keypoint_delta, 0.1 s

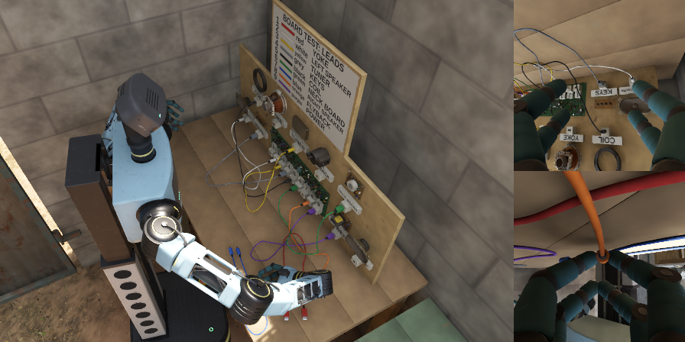R 22 1280 656, -78 53 34, -40 0 -92, 9, tips 18 -9 131, 19 16 131, -19 4 131, -19 -8 131. L -321 1131 1284, 74 67 6, -9 0 100, 65, tips 18 41 131, 19 -41 131, -19 -41 131, -19 41 131. Base. Camera 1318, 0 75 66, 100 0 0

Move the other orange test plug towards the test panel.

R486474507495504485503504501t500502499i500495499m500494498r500505498 L500500500499500504500500495t500500500i500500500m500500500r500500500 B500500500
